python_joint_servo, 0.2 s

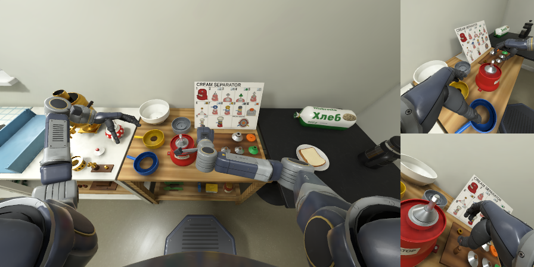R joints 24 47 -97 102 -13 -83 82, 502 -5 162, 40 0 -92, 92 -1 40, 50, tips 15 14 125, 24 79 125, 6 79 125, -10 40 66, -21 39 59. L joints 58 54 -41 64 84 -101 -29, 488 330 230, -32 -48 -82, -83 55 0, 96, tips 15 12 123, 21 -106 124, 4 -106 125, -13 -107 122, -28 -104 102. Torso joints 597. Base. Head 0 52. Camera 109 1 711, 61 0 -79, 0 -100 0
right.servo_j([0.412, 0.817, -1.684, 1.786, -0.232, -1.453, 1.432])
right.gripper.move(0.050)
right.move_thumb(0.015, 0.014, 0.125)
right.move_index(0.024, 0.079, 0.125)
right.move_middle(0.006, 0.079, 0.125)
right.move_ring(-0.010, 0.040, 0.066)
right.move_little(-0.021, 0.039, 0.059)
left.servo_j([1.009, 0.945, -0.714, 1.112, 1.470, -1.769, -0.500])
left.gripper.move(0.096)
left.move_thumb(0.015, 0.012, 0.123)
left.move_index(0.021, -0.106, 0.124)
left.move_middle(0.004, -0.106, 0.125)
left.move_ring(-0.013, -0.107, 0.122)
left.move_little(-0.028, -0.104, 0.102)
torso.move(0.597)
base.move(0.000, 0.000, 0.000)
head.move(-0.001, 0.908)

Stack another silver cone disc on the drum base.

right.servo_j([0.665, 0.812, -1.846, 1.816, -0.257, -1.312, 1.437])
right.move_index(0.024, 0.078, 0.125)
right.move_little(-0.021, 0.040, 0.060)
left.servo_j([1.009, 0.945, -0.714, 1.110, 1.470, -1.770, -0.501])
head.move(0.002, 0.908)
